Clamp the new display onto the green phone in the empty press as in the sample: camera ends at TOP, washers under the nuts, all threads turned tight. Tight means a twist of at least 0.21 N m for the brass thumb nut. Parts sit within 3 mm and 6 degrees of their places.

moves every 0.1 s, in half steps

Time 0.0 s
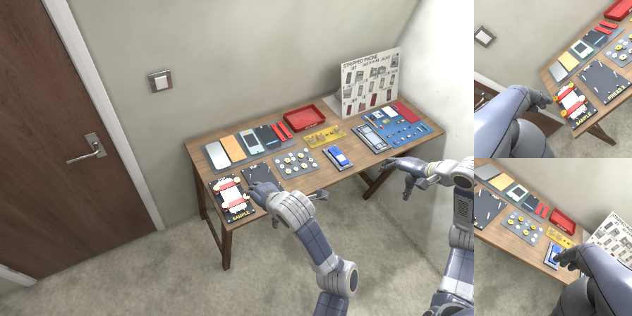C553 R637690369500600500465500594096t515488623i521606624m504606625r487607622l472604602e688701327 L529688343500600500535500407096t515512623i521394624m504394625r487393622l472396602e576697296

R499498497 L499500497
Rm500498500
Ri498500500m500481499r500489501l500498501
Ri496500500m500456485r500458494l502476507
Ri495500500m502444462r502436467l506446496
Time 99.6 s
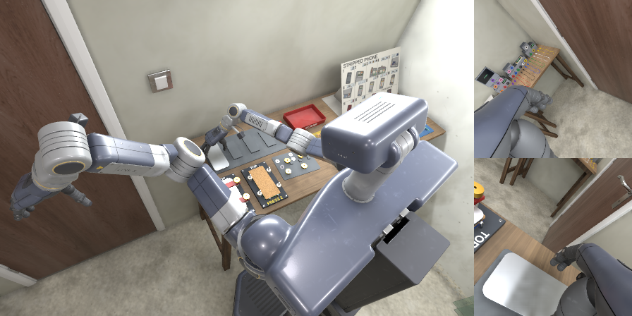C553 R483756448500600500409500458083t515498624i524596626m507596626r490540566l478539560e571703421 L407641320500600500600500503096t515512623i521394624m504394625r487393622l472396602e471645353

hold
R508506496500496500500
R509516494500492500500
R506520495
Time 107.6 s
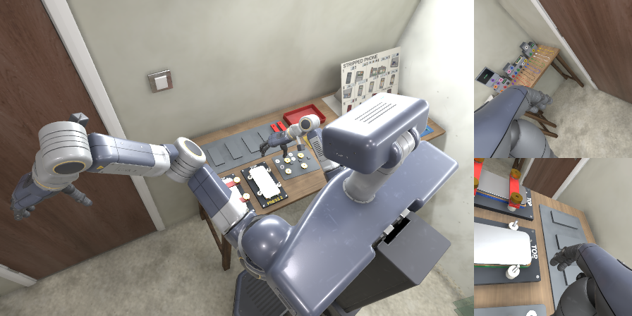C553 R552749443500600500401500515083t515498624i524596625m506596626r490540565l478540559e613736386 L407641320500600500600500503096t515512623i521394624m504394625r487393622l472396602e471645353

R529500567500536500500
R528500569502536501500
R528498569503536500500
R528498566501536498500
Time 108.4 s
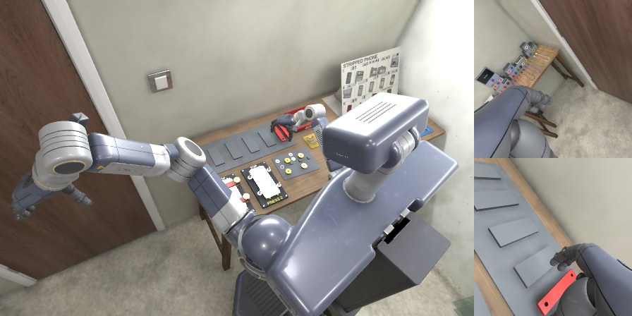C553 R564749474500600499425500566083t515498624i524596625m506596626r490540565l478540559e616732396 L407641320500600500600500503096t515512623i521394624m504394625r487393622l472396602e471645353

R526502568501536498500
R526506568502536501500
R526514565502536501500
R523524553503534500500
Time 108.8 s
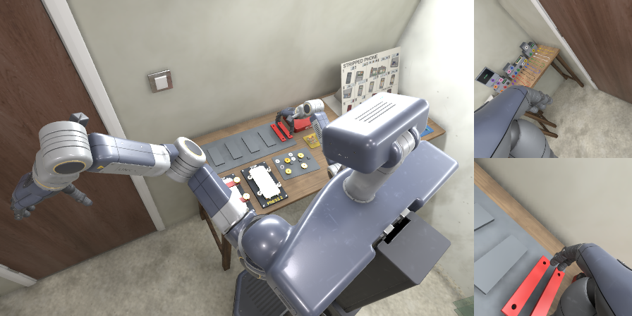C553 R570752489500600499446500584083t515498624i524596625m506596626r490540565l478540559e615729403 L407641320500600500600500503096t515512623i521394624m504394625r487393622l472396602e471645353

R515532534503528500500
R509528517500520500500
hold
hold
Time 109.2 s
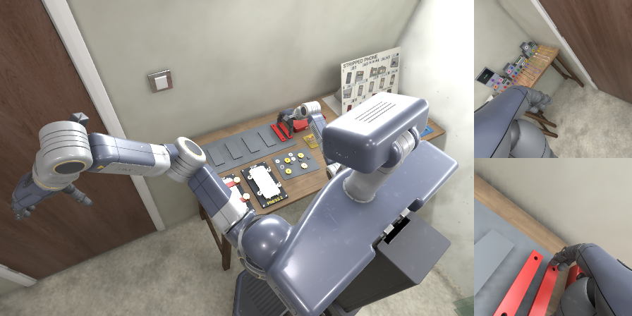C553 R571756493500600499456501590083t515498624i524596625m506596626r490540565l478540559e614729403 L407641320500600500600500503096t515512623i521394624m504394625r487393622l472396602e471645353

R500498497503500500500
R501500498
R501500498
Rt500499500i500503499m500501500
Rt500491498i499511496m500507498r500500506l501499501
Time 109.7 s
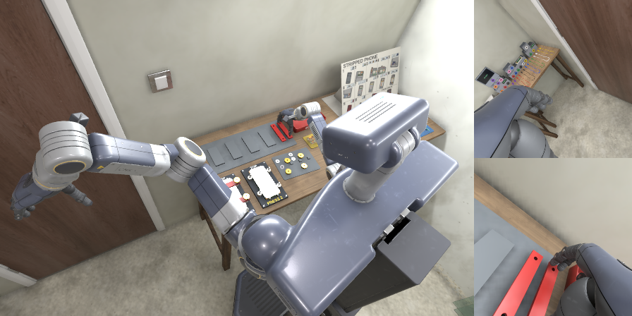C553 R571757493500600500456500590084t515497624i524596625m506596626r490540565l478540559e614729402 L407641320500600500600500503096t515512623i521394624m504394625r487393622l472396602e471645353

Rt497479493i498522490m499518493r499507527l501498514
Rt498473488i497529485m498523490r495546548l497519541
Rt500475485i498520488m498523488r496580536l492562540
Rt500485489i499514490m499519488r498581513l489585511
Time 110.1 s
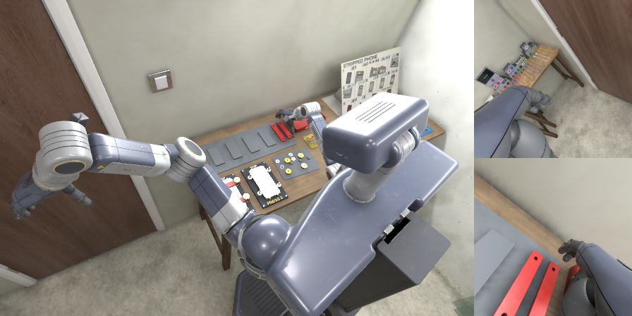C553 R571757493500600500456500590096t514471614i521624612m505619616r485577614l476555599e614729402 L407641320500600500600500503096t515512623i521394624m504394625r487393622l472396602e471645353

Rt501494493m499512492l490567488
Rt501498496r502516493l498532479
Rt501499498r501507496l501509490
R501504498t501504504i500495505m500495505r501497503l504497503
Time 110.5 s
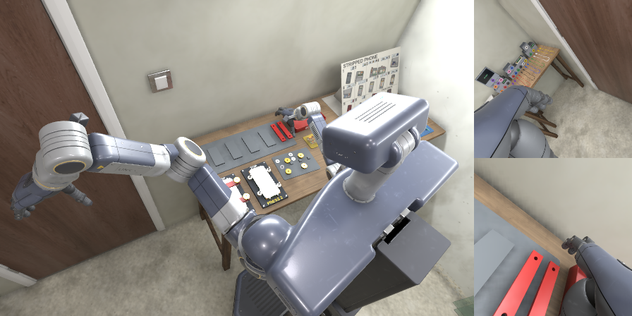C553 R571757493500600500456500590096t515464606i521630607m504630608r487627607l469622587e614729402 L407641320500600500600500503096t515512623i521394624m504394625r487393622l472396602e471645353

R503512500i500495505m500495505r500498503
R504518498t500504504i500494505m500494505r500496504
R504520498t500504503i500494504m500494504r500496503
R503518500t500503503
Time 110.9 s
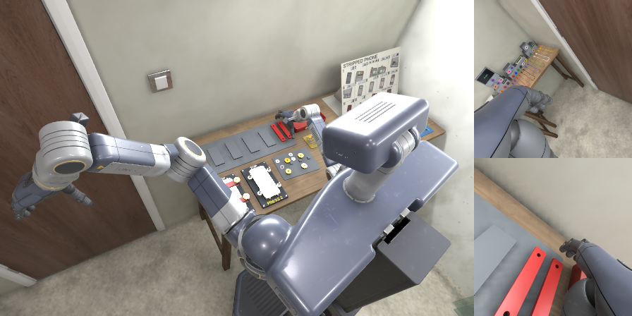C553 R572760493500600500456500590096t515469611i521623613m504624614r487624610l471618592e613730401 L407641320500600500600500503096t515512623i521394624m504394625r487393622l472396602e471645353

R501516498t500503502
R501510498t500501500
R501506498t500502501i500498502m500499501
Rt500501500i500501500m501500500
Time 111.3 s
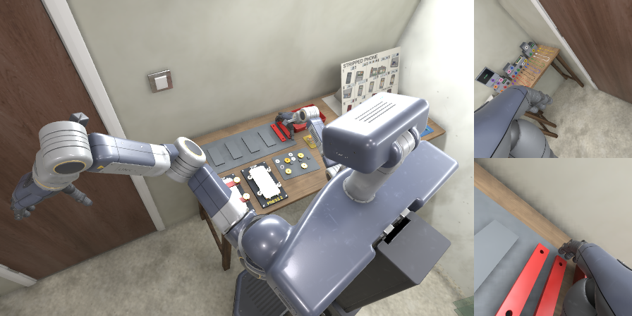C553 R572763493500600500456500590096t515471613i521621615m504621616r487622612l471617592e613730401 L407641320500600500600500503096t515512623i521394624m504394625r487393622l472396602e471645353

Rt500501501i500499500m500499500
Ri500496503m500497503r500498502l500496503
Rt500506504i500494504m500495503r500490507l500495505
Rt500509505i500496503m500496503l500495505
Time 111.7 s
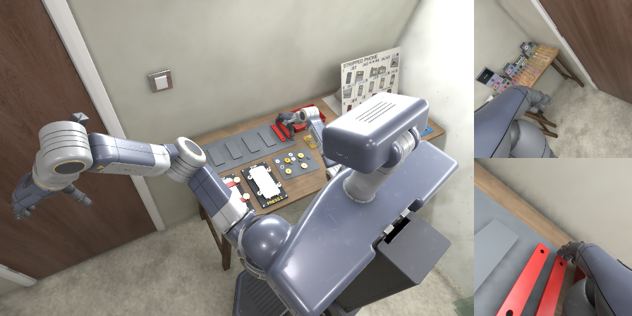C553 R572763493500600500456500590096t515473615i521617617m504618618r487619614l472613596e613730401 L407641320500600500600500503096t515512623i521394624m504394625r487393622l472396602e471645353

Rt500509506i500494504m500494504r500495503l500496503
Rt500504503i500497502r500497502
Rt500497498i500498501m500500499r500498502l500498502
Rt500501499i500497501m500500499
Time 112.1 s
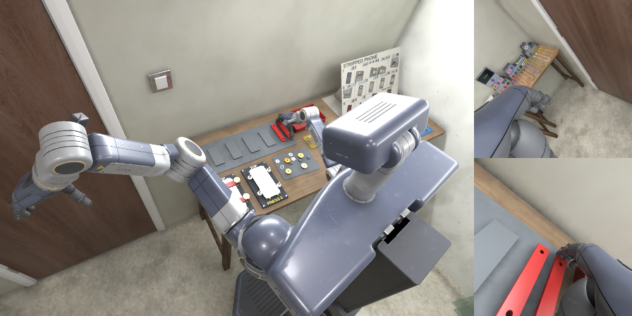C553 R572763493500600500456500590096t515476617i521615619m504615620r488612619l472608600e613730401 L407641320500600500600500503096t515512623i521394624m504394625r487393622l472396602e471645353

Rt500506501i500496501m500500499
Rt500509503i500496501m500498500
Ri500494503m500496502r500499500l500499501
Rt500507503i500492504m500495502r500497501l500497502
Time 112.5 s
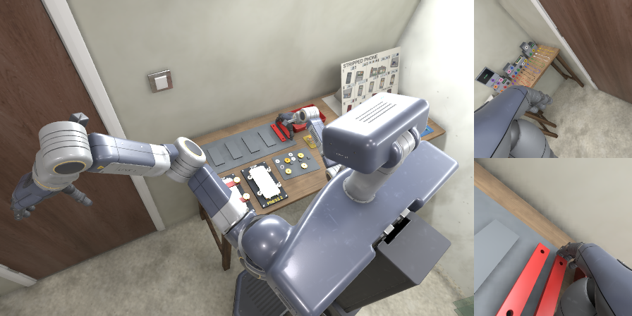C553 R572763493500600500456500590096t516481618i521616619m504616620r488611620l472608600e613730400 L407641320500600500600500503096t515512623i521394624m504394625r487393622l472396602e471645353

Rt499506502i500491504m500494502
hold
R501498498
R500488497
R498472493499496502500
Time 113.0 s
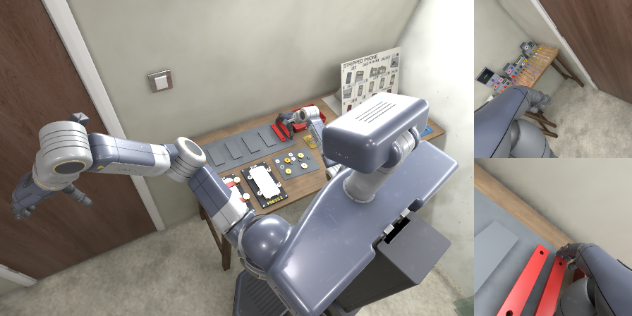C553 R571762493500600500456500590096t516480619i521615619m504615620r488608621l472606601e613730401 L407641320500600500600500503096t515512623i521394624m504394625r487393622l472396602e471645353

R490454477500480500500
R481446458500464500500
R470454434500452500500
R459470416500444500500e511506486
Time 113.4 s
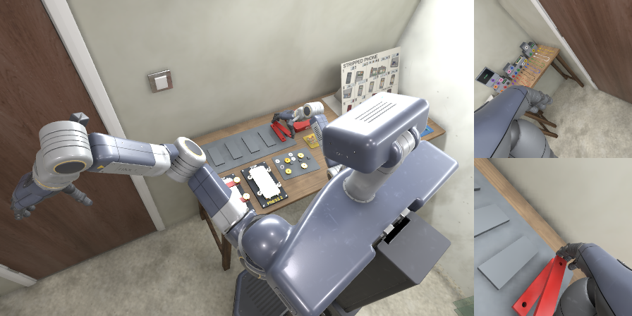C553 R566752482500600501431500573096t516480619i521615619m504615620r488608621l472606601e615730400 L407641320500600500600500503096t515512623i521394624m504394625r487393622l472396602e471645353

R453486406500442500500
R453494404497444500500
R453498404497444500500
R453500404500442500500
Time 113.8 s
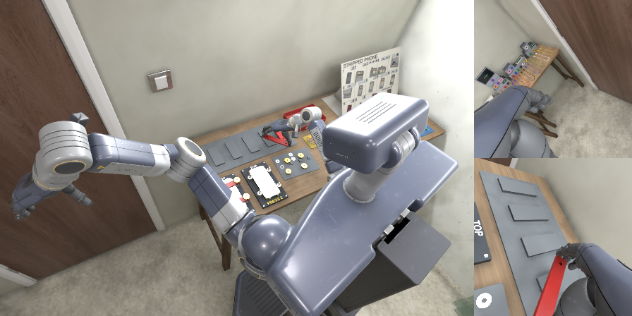C553 R555751461500600500407500537096t516480619i521615619m504615620r488608621l472606601e615732395 L407641320500600500600500503096t515512623i521394624m504394625r487393622l472396602e471645353

R453500404500442500500
R453500404497442500500
R453500404497444500500
R454500405500444500500
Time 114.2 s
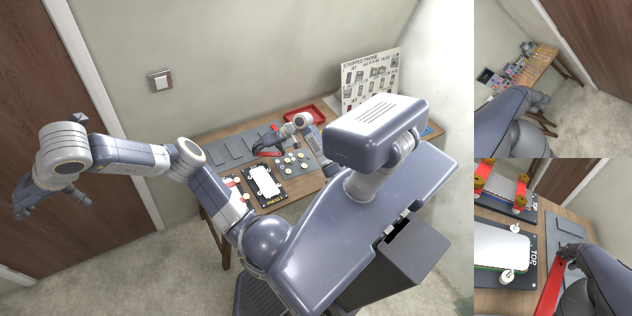C553 R545751440500600500400500493096t516480619i521615619m504615620r488608621l472606601e613734392 L407641320500600500600500503096t515512623i521394624m504394625r487393622l472396602e471645353

R456502406500444500500
R458504413499448502500e494496511
R468508433499460502500
R481510455498472499500
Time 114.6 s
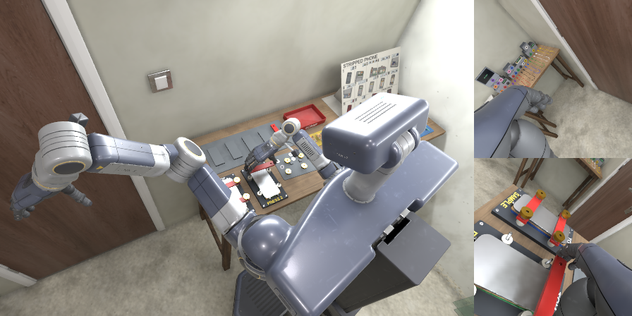C553 R537752425500600501408500461096t516480619i521615619m504615620r488608621l472606601e612734393 L407641320500600500600500503096t515512623i521394624m504394625r487393622l472396602e471645353

R491506476497486500500
R498500493499496502500
hold
hold
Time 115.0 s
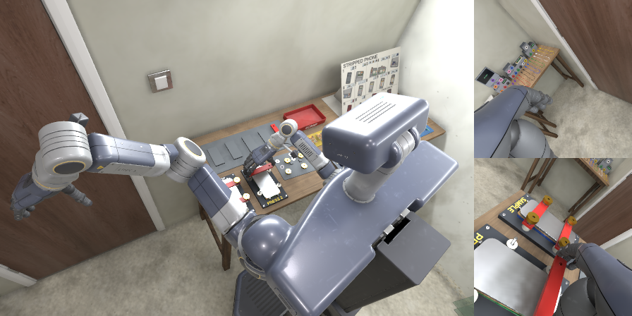C553 R535753421500600500411500455096t516480619i521615619m504615620r488608621l472606601e611733393 L407641320500600500600500503096t515512623i521394624m504394625r487393622l472396602e471645353

R504500501
R506500502498502499500t498505501i499492503
hold
hold
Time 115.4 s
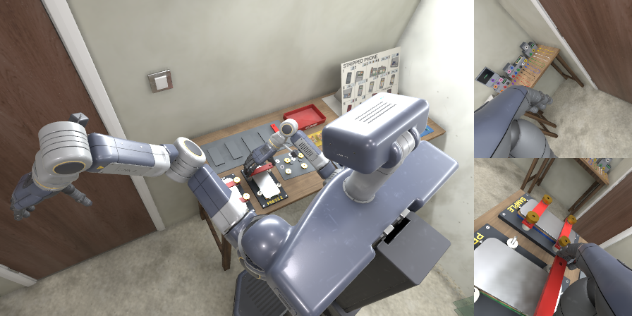C553 R536753422501600499410500456096t515480618i521615619m504615620r488608621l472606601e611733394 L407641320500600500600500503096t515512623i521394624m504394625r487393622l472396602e471645353

R501504498
R501508498
R503512500
R503516500
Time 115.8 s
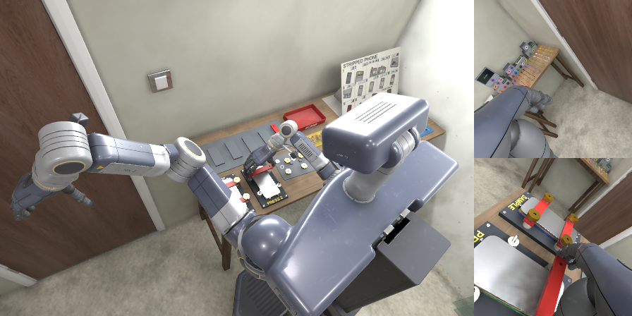C553 R536755422501600499410500456096t515480618i521615619m504615620r488608621l472606601e611734393 L407641320500600500600500503096t515512623i521394624m504394625r487393622l472396602e471645353

R501518498
R501518498
R503514500
R503508500
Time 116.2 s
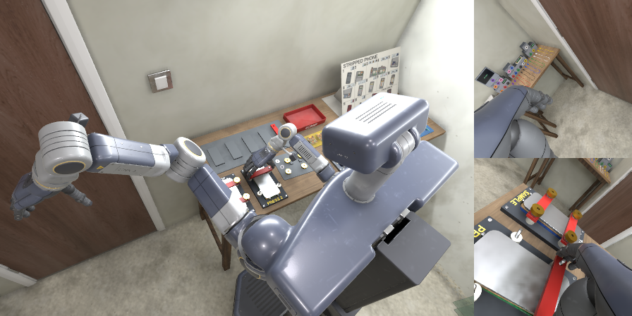C553 R536759422501600499410500456096t515480618i521615619m504615620r488608621l472606601e611734391 L407641320500600500600500503096t515512623i521394624m504394625r487393622l472396602e471645353

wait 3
Rt497503501i500496502m500497501
Rt500499500i500500501m500500501
Rt499499499i500501499m500502499r500502499l500501499
Rt505497499i500502498m500503498r500503498l500503498
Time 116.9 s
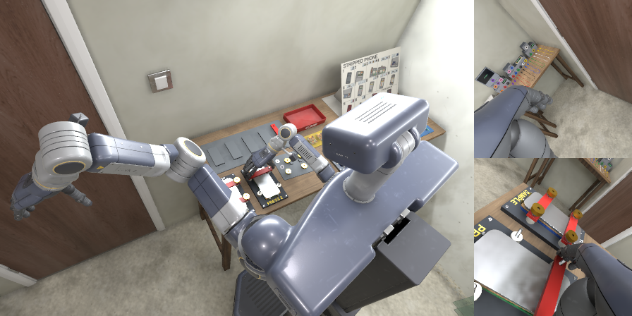C553 R536759422501600499410500456096t515479618i521617619m504616621r488608621l472605601e611734390 L407641320500600500600500503096t515512623i521394624m504394625r487393622l472396602e471645353

Rt500497498i500503497m500502497r500504498
Ri500502498
Rt497500499i500502499r500506496l500506496
Rt499500500i500499500r500507496l500507495
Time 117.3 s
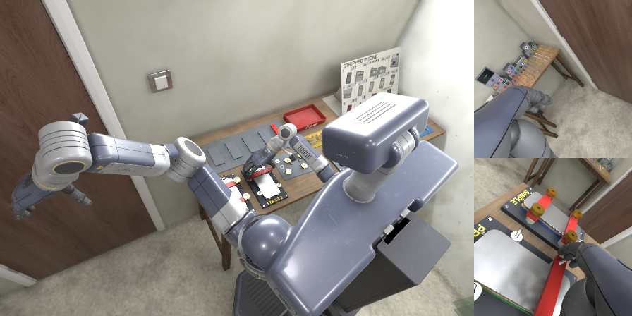C553 R536759422501600499410500456096t515476616i521619617m504618618r488613618l472610599e611734390 L407641320500600500600500503096t515512623i521394624m504394625r487393622l472396602e471645353

R501498498t500497498i500502498m500503498r500508494l500506495
R501494498l499505496
R505484504500504500500l499503497
R509472517500510500500
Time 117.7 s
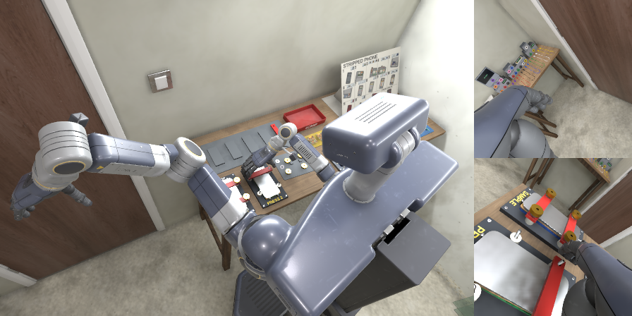C553 R536757422501600499410500457096t515473614i521621615m504621616r487621612l472617593e611734391 L407641320500600500600500503096t515512623i521394624m504394625r487393622l472396602e471645353

R518470539502524501500r500501500l500502498
R529476565502542501500r500501500
R535484582500556500500
R538492589500560500500
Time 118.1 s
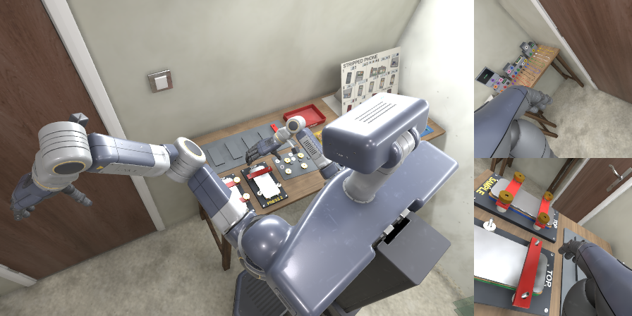C553 R541752436500600499401500485096t515473614i521621615m504621616r487622612l472617592e612734392 L407641320500600500600500503096t515512623i521394624m504394625r487393622l472396602e471645353

R538498589500560500500
R538500589502562501500
R538498589503562500500
R539498587501560498500e507494518
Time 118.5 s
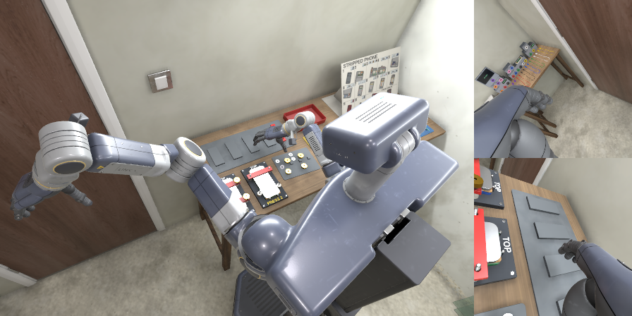C553 R549752456500600499405500532096t515473614i521621615m504621616r487622612l472618592e613734393 L407641320500600500600500503096t515512623i521394624m504394625r487393622l472396602e471645353

R536500588500560500500e506490522
R536500588503562500500e500490523
R536502588503560500500
R536508585501558498500
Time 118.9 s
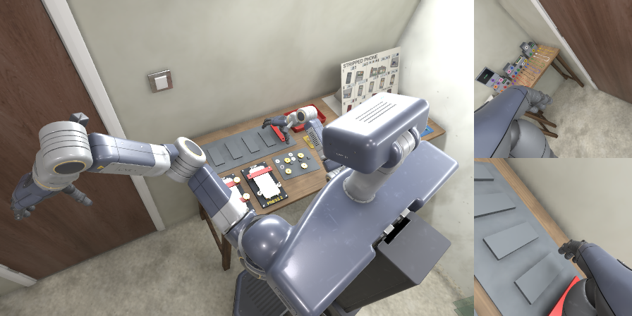C553 R558752476500600499430500572096t515473614i521621615m504621616r487622612l472618592e613731398 L407641320500600500600500503096t515512623i521394624m504394625r487393622l472396602e471645353

R530512570501550498500
R519520547503538500500
R509520524503524500500
hold
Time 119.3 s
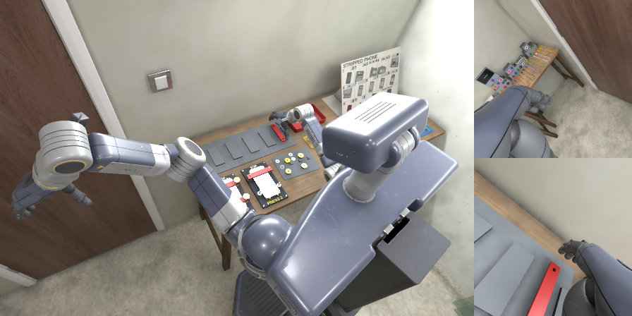C553 R562756488500600500455500589096t515473614i521621615m504621616r487622612l472618592e612730401 L407641320500600500600500503096t515512623i521394624m504394625r487393622l472396602e471645353

R501500498500502500500
hold
hold
R501508498
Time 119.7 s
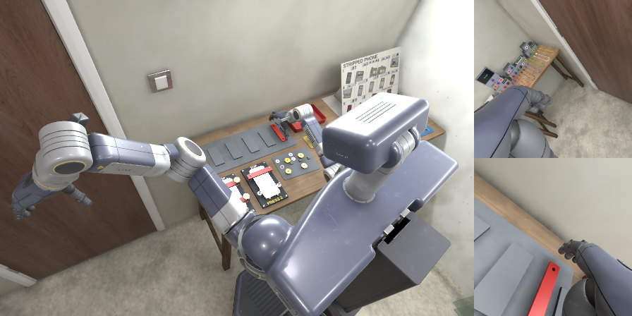C553 R562757488500600500456500590096t515473614i521621615m504621616r487622612l472618592e612730401 L407641320500600500600500503096t515512623i521394624m504394625r487393622l472396602e471645353

R504518498501502498500
R504522498
R501520498
R501516498
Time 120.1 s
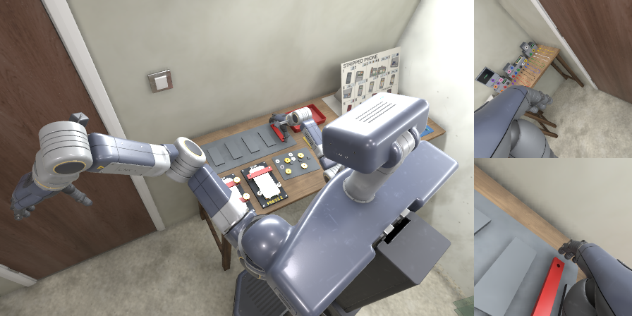C553 R562761488501600500457500590096t515473614i521621615m504621616r487622612l472618592e611731399 L407641320500600500600500503096t515512623i521394624m504394625r487393622l472396602e471645353

R501514498
R501510498
R501504498
hold
Rt500503502i500496503m500496503r500495503l500495504
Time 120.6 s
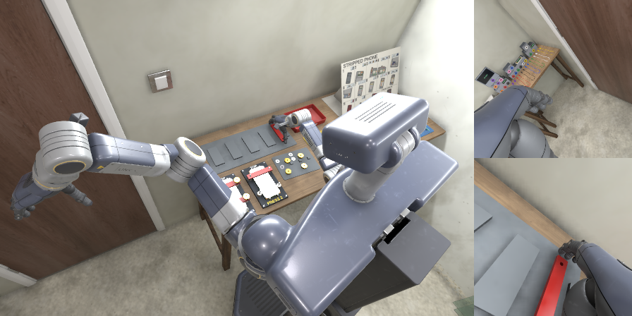C553 R562763488501600500457500590096t515473614i521621615m504621616r487622612l472618592e611731399 L407641320500600500600500503096t515512623i521394624m504394625r487393622l472396602e471645353

Rt500505503i500495503r500495504l500495505
Ri500495504m500495504r500495504l500495505
Ri500495503m500495503r500495503l500496503
Ri500496503m500495503r500495503l500497502
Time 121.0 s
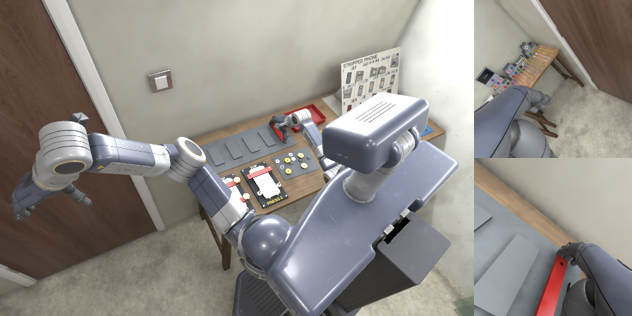C553 R562763488501600500457500590096t515477617i521616618m504616620r488616617l472611598e611731399 L407641320500600500600500503096t515512623i521394624m504394625r487393622l472396602e471645353

Rt500499500i500498501m500499500r500495503l500497502
R501500498t500503501i500498501
Rt500507502i500496501m500500499
Rt500508502m500498500
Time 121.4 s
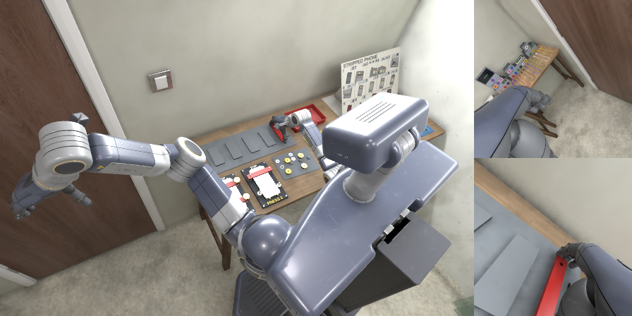C553 R562763488501600500457500590096t515479618i521615619m504615620r488611619l473605601e611731399 L407641320500600500600500503096t515512623i521394624m504394625r487393622l472396602e471645353

Rt500507502i500492503m500494502r500498501l499501499
Rt499507503i500491504r500497501l499500500
Rt499506503m500493503
Rm500494502
R501498498
R502488497
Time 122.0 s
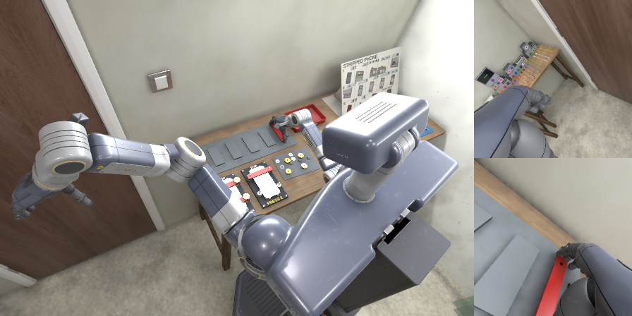C553 R562763488501600500457500590096t515480619i521615619m504615621r488608620l472603603e611731399 L407641320500600500600500503096t515512623i521394624m504394625r487393622l472396602e471645353

R500476493499498502500
R499460482502486501500
R495450466500474500500
R490456450500468500500
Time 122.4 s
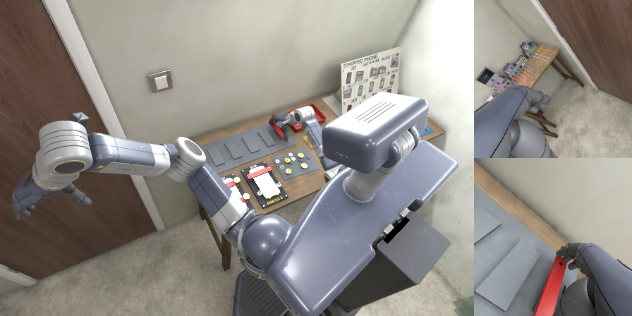C553 R562756484500600500448500585096t516480619i521615619m504615621r488608620l472604603e612731399 L407641320500600500600500503096t515512623i521394624m504394625r487393622l472396602e471645353

R489468439500464500500
R488482433500464500500t498506501
R488490430500464500500
R487496428497464500500
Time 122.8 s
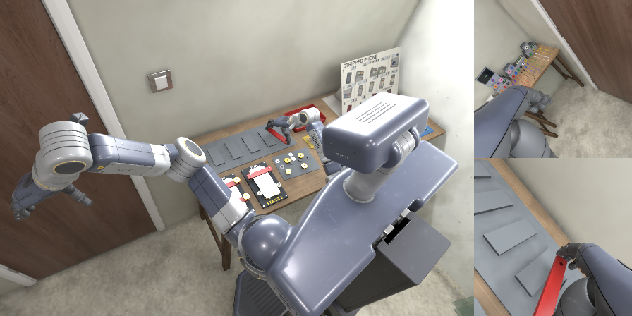C553 R559751470500600501426499568096t515480619i521615619m504615621r488608620l472604602e613734393 L407641320500600500600500503096t515512623i521394624m504394625r487393622l472396602e471645353

R488498430497466500500
R488500430500464500500
R487500428500464500500
R489498429498466499500
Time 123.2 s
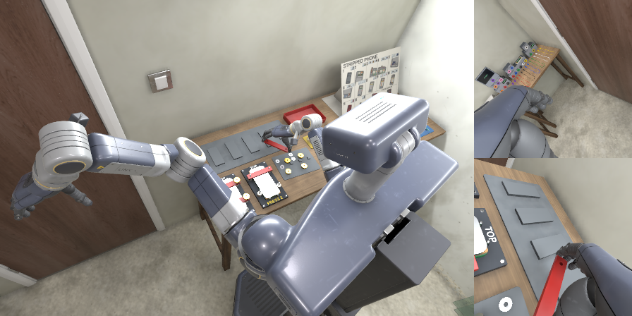C553 R556751454500600501411500545096t515480619i521615619m504615621r488608620l472604602e613736385 L407641320500600500600500503096t515512623i521394624m504394625r487393622l472396602e471645353

R488498430498466499500
R488500430499464502500
R488500430499464502500
R489500429498464499500
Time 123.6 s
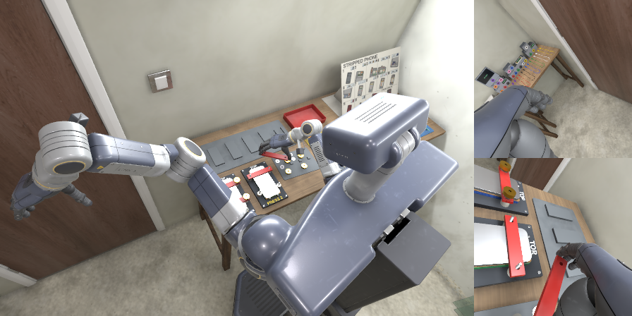C553 R553751439500600501402500519096t515480619i521615619m504615621r488608620l472604602e611737378 L407641320500600500600500503096t515512623i521394624m504394625r487393622l472396602e471645353

R489500429498464499500
R486498429499466502500t498505502m501493502
R488498430500466500500
R489500429500464500500
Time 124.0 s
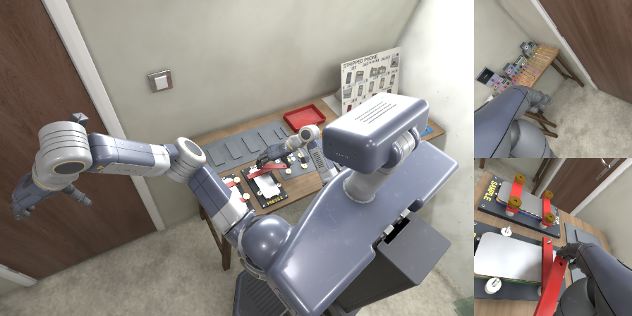C553 R550751425500600500400500496096t515480619i521615619m504615621r488608620l472604602e610738372 L407641320500600500600500503096t515512623i521394624m504394625r487393622l472396602e471645353

R489500429498464499500
R488502430498464499500
R488504433499466502500
R489506442499472502500
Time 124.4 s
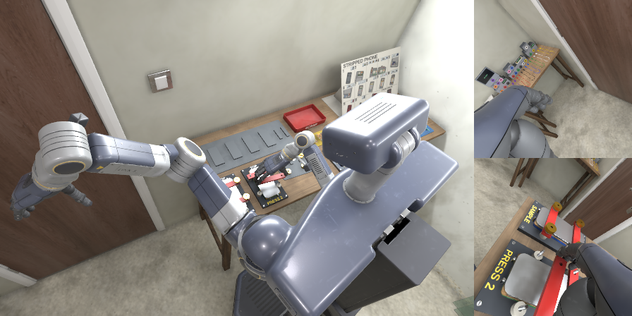C553 R547752408500600500406500465096t514479619i522615619m505614621r488608620l472604602e609739367 L407641320500600500600500503096t515512623i521394624m504394625r487393622l472396602e471645353

R494508455500478500500t500505501i499492503m499494501
R498506476500486500500
hold
R503500500
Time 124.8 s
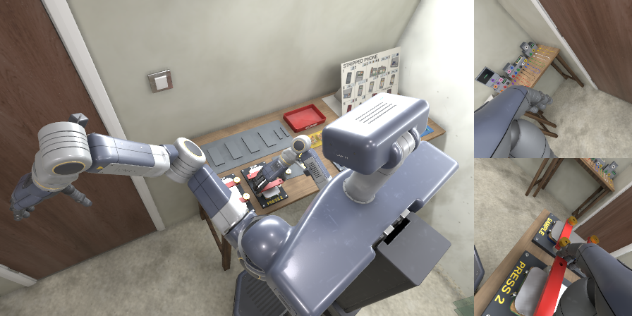C553 R545753401500600500411500455096t515479618i521615619m504614621r488608620l472604602e608739365 L407641320500600500600500503096t515512623i521394624m504394625r487393622l472396602e471645353

hold
hold
R503500500499500502500
R503500500498498503500
R503504500
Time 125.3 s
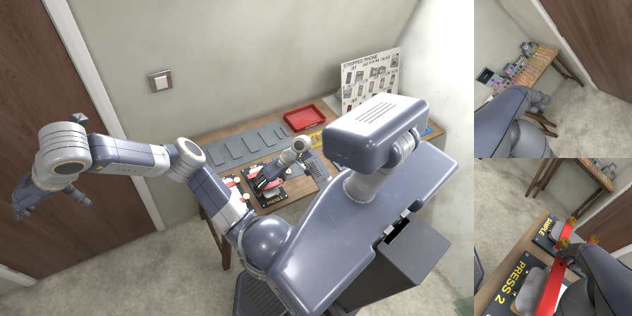C553 R545753401499600499411499455096t515479618i521615619m504614621r488608620l472604602e608739364 L407641320500600500600500503096t515512623i521394624m504394625r487393622l472396602e471645353

R503510500
R503514500
R503516500
R503518500
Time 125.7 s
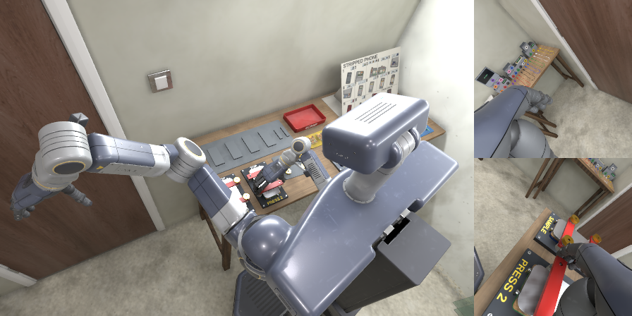C553 R546756402499600499411498454096t515479618i521615619m504614621r488608620l472604602e608738362 L407641320500600500600500503096t515512623i521394624m504394625r487393622l472396602e471645353

R501518498t498505501
R501512498
R503506500
hold
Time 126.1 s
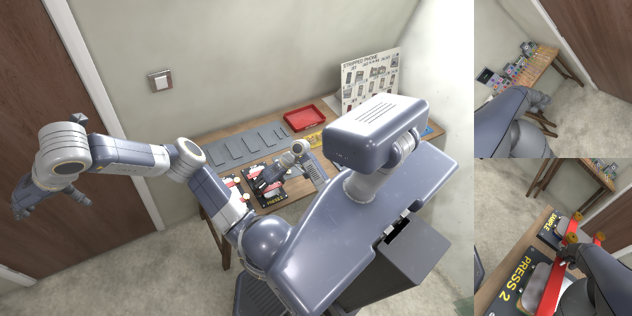C553 R546759402499600499411498454096t515479618i521615619m504614621r488608620l472604602e607738360 L407641320500600500600500503096t515512623i521394624m504394625r487393622l472396602e471645353

hold
R501500498
hold
Rt499504502i500494503m501496502
Rt500501501i500498501m500499501l500501500
Rt500499500i500501500m500501500r500501500
Rt503498499i500502498m500502498r500503499l500502499
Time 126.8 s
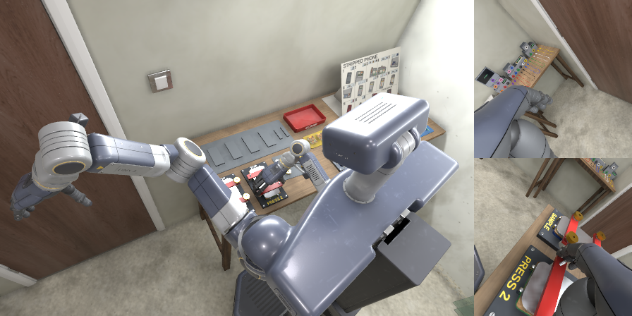C553 R545759402499600499411499454096t515478618i521616619m504615621r488609620l472605602e607738360 L407641320500600500600500503096t515512623i521394624m504394625r487393622l472396602e471645353

Rt501497498i500503497m500503497r500504498l500503498
Rt502498499i500502498
Rt496499499
Rt499500499m500501499r500506496l500507495
